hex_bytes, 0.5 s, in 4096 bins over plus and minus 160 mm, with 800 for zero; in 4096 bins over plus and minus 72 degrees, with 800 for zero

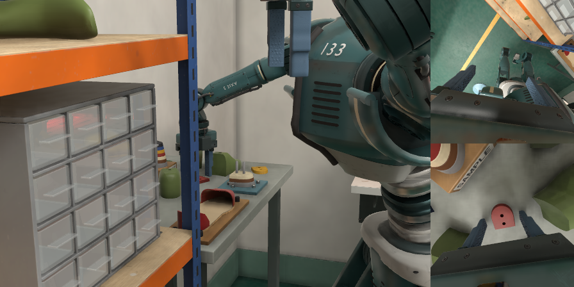R -56 440 1560, 0 100 0, 76 1 66, 71. L 87 60 721, 0 100 1, -11 -1 99, 110. Base. Camera 460, 0 22 98, 100 1 0

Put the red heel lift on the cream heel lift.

7FE80084F8008008005A6800800800800800800000800800800
